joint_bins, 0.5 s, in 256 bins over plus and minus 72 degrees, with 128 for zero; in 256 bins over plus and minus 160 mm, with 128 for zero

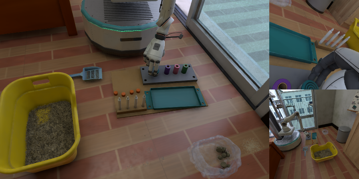R joints -31 63 119 72 -44 14, 491 134 70, 0 -1 -100, 86 -51 0, 43, tips 22 33 176, 34 99 178, 8 97 177, -14 61 79, -31 59 72. Torso joints 24. Base. Camera 1289 -137 895, -61 11 -78, 14 99 4

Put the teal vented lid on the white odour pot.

128 129 128 128 128 129 53 128 126 129 128 129 128 128 128 129 128 128 128 128 128 128 128 128 128 128
